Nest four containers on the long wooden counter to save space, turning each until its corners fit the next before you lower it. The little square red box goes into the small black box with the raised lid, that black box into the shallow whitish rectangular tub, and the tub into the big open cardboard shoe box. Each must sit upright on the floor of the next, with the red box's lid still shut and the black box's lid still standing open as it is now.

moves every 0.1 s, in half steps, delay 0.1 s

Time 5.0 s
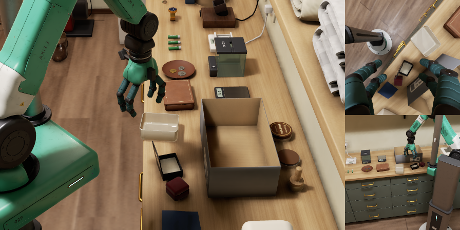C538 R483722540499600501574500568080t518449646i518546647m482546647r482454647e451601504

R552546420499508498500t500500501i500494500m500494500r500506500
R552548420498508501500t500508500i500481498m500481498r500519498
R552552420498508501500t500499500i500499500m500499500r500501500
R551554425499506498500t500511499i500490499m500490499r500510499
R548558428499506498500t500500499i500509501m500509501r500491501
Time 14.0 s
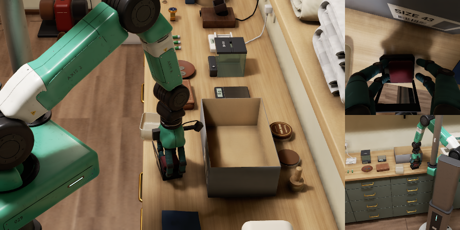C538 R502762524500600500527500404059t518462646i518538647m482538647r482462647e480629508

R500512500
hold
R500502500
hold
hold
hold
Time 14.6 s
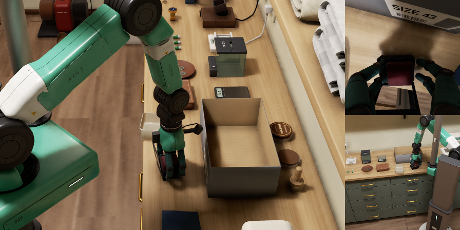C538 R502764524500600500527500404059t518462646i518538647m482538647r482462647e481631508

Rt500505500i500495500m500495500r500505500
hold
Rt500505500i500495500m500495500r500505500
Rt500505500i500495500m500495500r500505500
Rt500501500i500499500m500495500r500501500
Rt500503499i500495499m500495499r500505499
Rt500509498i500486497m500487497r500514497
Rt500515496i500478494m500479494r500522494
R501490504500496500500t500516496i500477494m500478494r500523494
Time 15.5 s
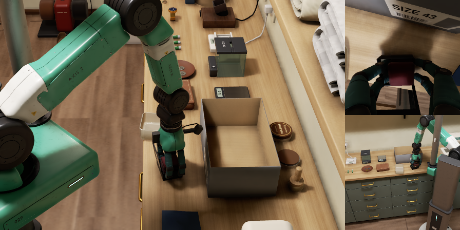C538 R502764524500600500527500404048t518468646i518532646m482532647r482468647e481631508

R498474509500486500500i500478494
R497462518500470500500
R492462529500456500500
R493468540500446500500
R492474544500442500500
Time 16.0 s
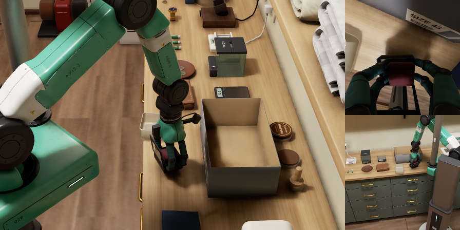C538 R502758528500600500545500411047t518468646i518532646m482532646r482468646e477626508

R492478544500442500500
R490482545500442500500
R490484546500442500500
R490486546501444502500
R491486548501444502500
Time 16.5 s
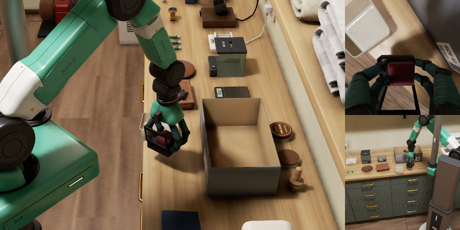C538 R499752539500600500584500446047t518468646i518532646m482532646r482468646e472624513

R490488551500442500500
R487486562502450499500
R484484582502466499500
R483486592500480500500
R480496591
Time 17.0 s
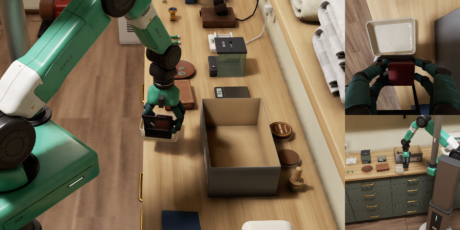C538 R496748555500600500599500487047t518468646i518532646m482532646r482468646e466626520

R485504571
R491512542
R497514520
R498512507
hold
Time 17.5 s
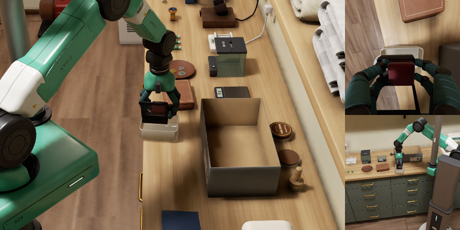C538 R493750571500600500600500491047t518468646i518532646m482532646r482468646e463634528

R500502500
hold
hold
hold
R499510498
R499522496
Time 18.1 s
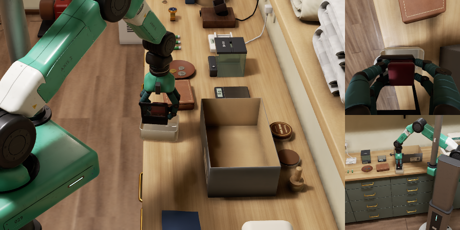C538 R493751571500600500600500491047t518468646i518532646m482532646r482468646e463634528

R499538498500498500500
R500544500
R500542500
R500532500
R500520500
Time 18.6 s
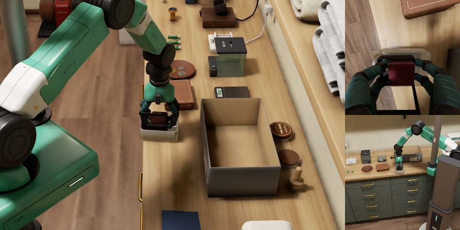C538 R493760571500600500600500492047t518468646i518532646m482532646r482468646e464640530

R500512500
hold
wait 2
R500500500t500508499i500489498m500489498r500511498
Rt500501500i500499500m500499500r500501500
Rt500498500i500502500m500502500r500498500
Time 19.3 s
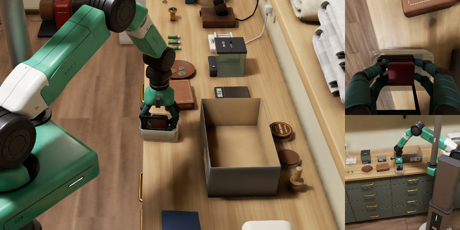C538 R493763571500600500600500492049t518468647i518532647m482532647r482467647e465642531

Rt500497500i500503500m500503500r500497500
hold
hold
R500496500i500501500m500501500
R500488500
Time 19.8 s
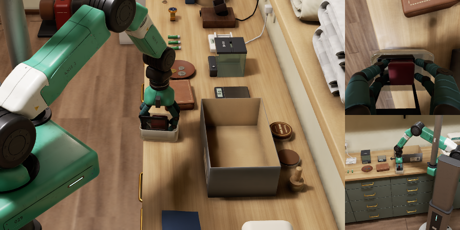C538 R493763571500600500600500492054t518465647i518535647m482535647r482465647e465642531

R500478500m500501500r500499500
R500470500t500499500
R500468500
R500474500
R500482500
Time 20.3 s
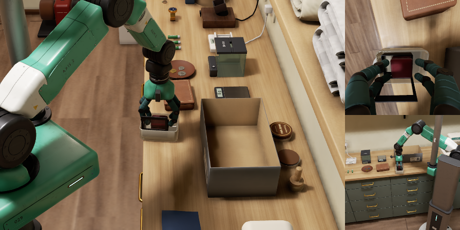C538 R493756571500600500600500492055t518464647i518535647m482535647r482464647e464638530

Ri500501500
Rm500501500
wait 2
Rt500488500i500512500m500512500r500488500
Rt500478500i500524500m500524500r500476500
Rt500467500i500534500m500534500r500466500
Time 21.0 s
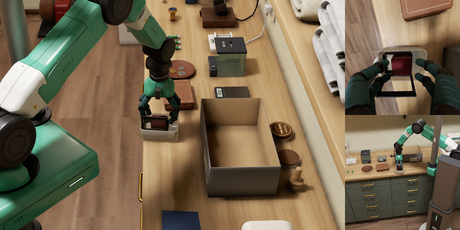C538 R493755571500600500600500492068t518458647i518542647m482541647r482459647e464636529

Rt500473500i500528500m500528500r500472500
Rt500487500i500516499m500516499r500483499
Rt500494499
Rt500496500
Rt500497500
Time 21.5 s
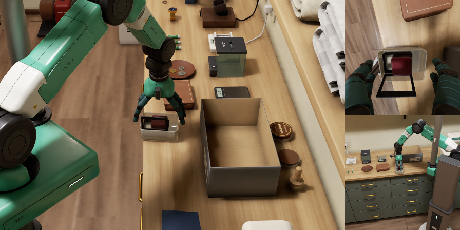C538 R493755571500600500600500492126t518428647i518573647m482573647r482426647e464636529

Rt500501500
Rt500502500
R499508498
R501520498
R501528498
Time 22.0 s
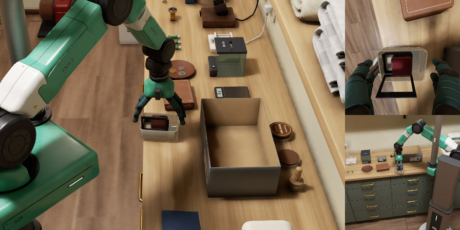C538 R493756570500600500600500492126t518426647i518574647m482574647r482426647e464637529

R499530498
R500522500
R500514500
R500508500
hold
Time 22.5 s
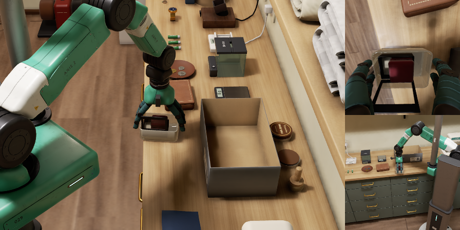C538 R493762570500600500600500492126t518426647i518574647m482574647r482426647e465641530

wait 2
Rt500505500i500495500m500495500r500505500
hold
Ri500496500m500496500r500504500
Rt500503500i500496500m500496500r500504500
Ri500496500m500496500r500504500
Rt500503500i500496500m500496500r500504500
Rt500500501i500498501m500498501r500502501
Rt500504501i500492502m500493502r500508502
Rt500508502i500486503m500486503r500514503
Rt500510502i500485503m500485503r500515503
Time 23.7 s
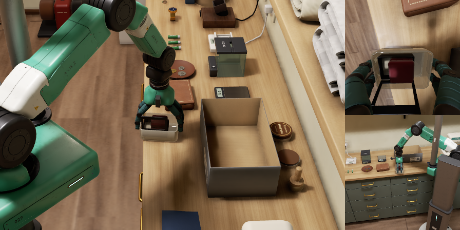C538 R493762570500600500600500492117t518433647i518566647m482566647r482433647e465641531

R500490500500502500500r500515503
R500472500
R504446499500510500500
R507420496500526500500
R515406494500540500500
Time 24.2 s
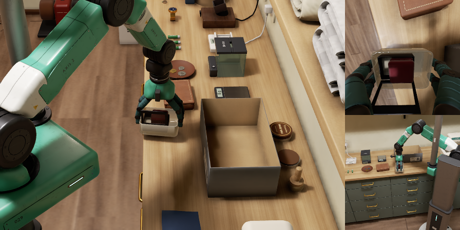C538 R494754570500600500599500486116t518434647i518565647m482565647r482434647e464637529

R520412490500550500500
R530422487498556501500
R539432483498556501500
R550440479500556500500
R559450475500556500500
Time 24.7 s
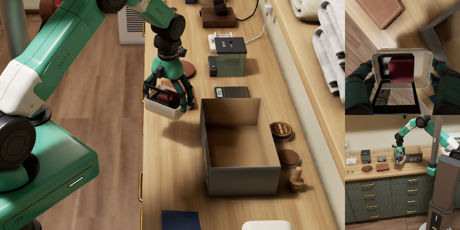C538 R501733566500600500582500443116t518434647i518565647m482565647r482434647e463625521

R567462472500556500500
R572476469500556500500
R574488468500556500500
R574496468500556500500
R578502467500556500500
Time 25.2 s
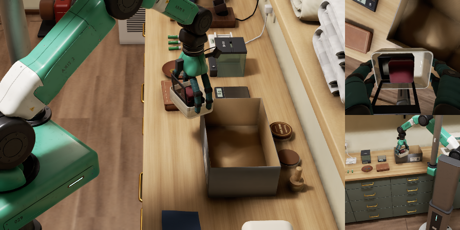C538 R519726559500600500544500410116t518434647i518565647m482565647r482434647e471624514

R584506465500556500500
R587508462500546500500
R592510459499532498500
R586510461499518498500
R570510469
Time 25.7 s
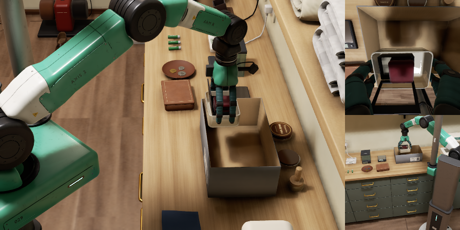C538 R541728549500600500505500400116t518434647i518565647m482565647r482434647e483635509

R546510480
R526510490
R515506494
hold
hold
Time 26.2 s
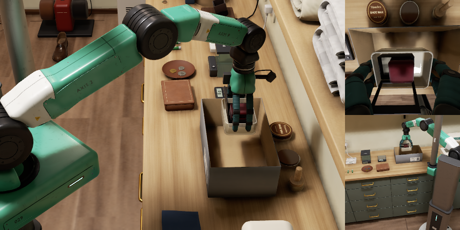C538 R551730544500600500504500400116t518434647i518565647m482565647r482434647e490644506

hold
hold
hold
R500516500
R500534500
R500558500
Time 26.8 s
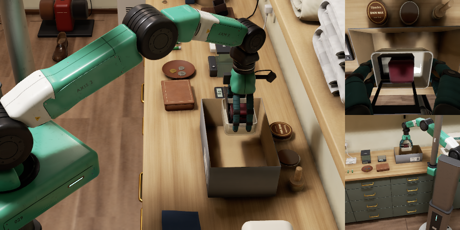C538 R551731544500600500504500400116t518434647i518565647m482565647r482434647e490644506

R500576500
R500584500
R500582500
R500570500
R499558498
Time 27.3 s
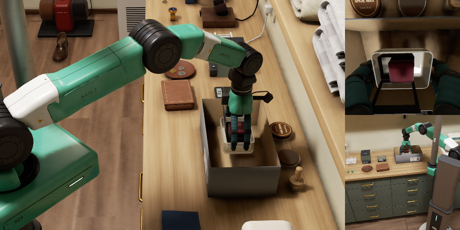C538 R551750544500600500504500400116t518434647i518565647m482565647r482434647e493656508

R500540500
R500526500
R500514500
R500508500
R500504500
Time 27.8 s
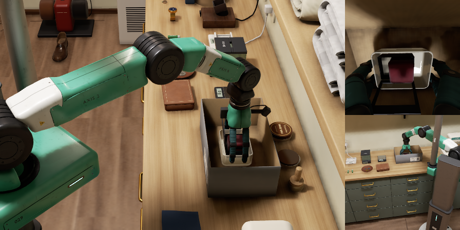C538 R551760544500600500504500400116t518434647i518565647m482565647r482434647e494663508

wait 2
Rt500506501i500489502m500490502r500511502
Rt500502501i500496501m500497501r500504501
Rt500499500i500501500m500501500r500499500
Rt500497500i500503500m500503500r500497500
Rt500495500i500505500m500505500r500495500
Rt500494500i500506500m500506500r500494500
Rm500505500r500496500
hold
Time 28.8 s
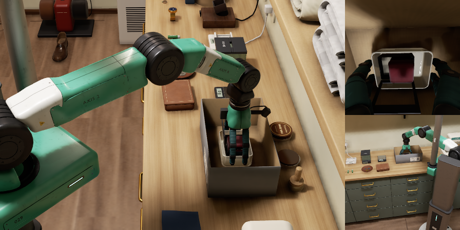C538 R551761544500600500504500400126t518426647i518572647m482572647r482427647e494663508

R500498500i500501500m500501500
R500484500
R500464500
R500434500
R500412500
R499398498
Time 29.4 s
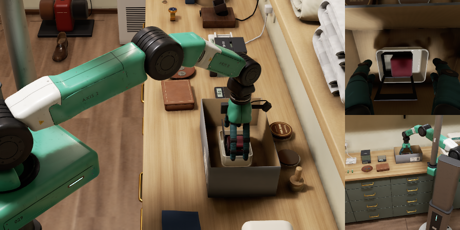C538 R551754544500600500504500400126t518425647i518574647m482574647r482426647e493658508

R494396495
R482400489
R470408482
R465424479
R469444480
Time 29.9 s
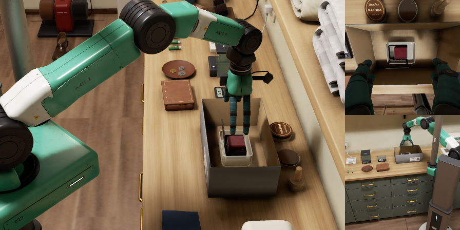C538 R546726542501600500504500400126t518425647i518574647m482574647r482426647e486633503

R479468485
R487484491
hold
R500498500
hold
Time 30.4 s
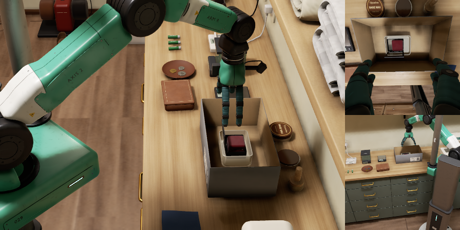C538 R542719539501600500504500400126t518425647i518574647m482574647r482426647e483627501

R500500500
hold
hold
hold
hold
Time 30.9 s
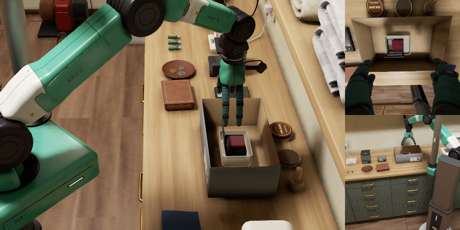C538 R542719539500600500504500400126t518425647i518574647m482574647r482426647e483627501

hold
hold
hold
hold
hold
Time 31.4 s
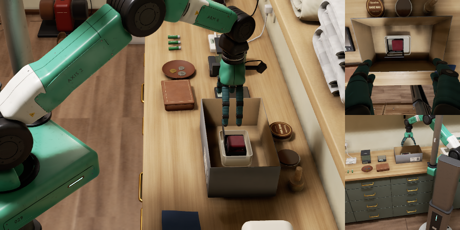C538 R542719539500600500504500400126t518425647i518574647m482574647r482426647e483627501

done
